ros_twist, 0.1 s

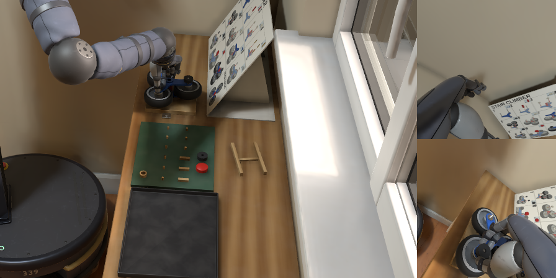R 402 -195 835, -1 -1 -100, 34 94 -1, 18, tips 16 30 124, 24 64 125, 6 64 125, -10 40 64, -21 39 58. L 610 -23 1313, 0 0 -100, -100 0 0, 96, tips 15 12 123, 21 -106 124, 4 -106 125, -13 -107 122, -28 -104 102. Camera 111 -1605 1815, 24 74 -63, 97 -24 8

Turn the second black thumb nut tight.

right_twist: {linear: {x: 0.000, y: 0.000, z: 0.000}, angular: {x: 0.00, y: 0.00, z: 0.00}}
right_gripper: {position: 0.003}
right_thumb: {thumb_x: 0.000, thumb_y: 0.000, thumb_z: 0.000}
right_index: {index_x: 0.000, index_y: 0.000, index_z: 0.000}
right_middle: {middle_x: 0.000, middle_y: 0.000, middle_z: 0.000}
right_ring: {ring_x: 0.000, ring_y: 0.000, ring_z: -0.019}
right_little: {little_x: -0.001, little_y: 0.001, little_z: -0.013}
left_twist: {linear: {x: 0.000, y: 0.000, z: 0.000}, angular: {x: 0.00, y: 0.00, z: 0.00}}
left_gripper: {position: 0.096}
left_thumb: {thumb_x: 0.000, thumb_y: 0.000, thumb_z: 0.000}
left_index: {index_x: 0.000, index_y: 0.000, index_z: 0.000}
left_middle: {middle_x: 0.000, middle_y: 0.000, middle_z: 0.000}
left_ring: {ring_x: 0.000, ring_y: 0.000, ring_z: 0.000}
left_little: {little_x: 0.000, little_y: 0.000, little_z: 0.000}
